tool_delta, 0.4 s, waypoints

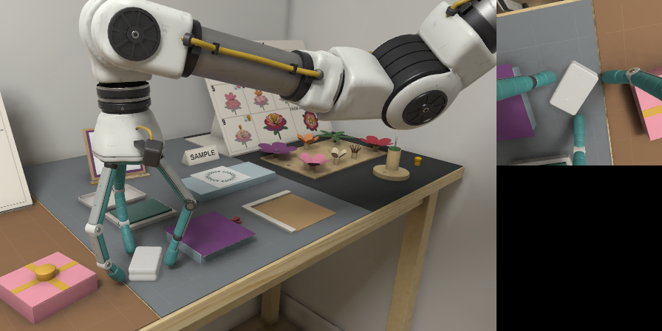R -132 311 491, 4 100 0, -100 4 -6, 62, tips 0 -38 200, 32 19 199, -32 19 199. Base. Camera 329, 1 33 94, 100 -4 0

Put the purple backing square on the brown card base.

R497497477502499497512t500492500i507504500m492504500
